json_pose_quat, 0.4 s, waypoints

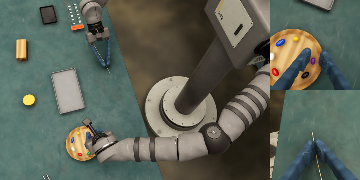R 555 -122 20, -6 64 -76, 100 10 1, 0. L 701 186 47, 8 -48 -87, -98 -18 1, 18. Camera 752 478 1203, -22 -34 -92, -94 33 10
{"right": {"position": [0.555, -0.122, 0.020], "rotation": [0.253, -0.630, -0.696, -0.234], "gripper": 0.000}, "left": {"position": [0.701, 0.186, 0.047], "rotation": [0.163, 0.743, -0.621, 0.190], "gripper": 0.018}}

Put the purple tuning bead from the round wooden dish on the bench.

{"left": {"position": [0.703, 0.187, 0.046], "rotation": [0.156, 0.743, -0.624, 0.184]}}
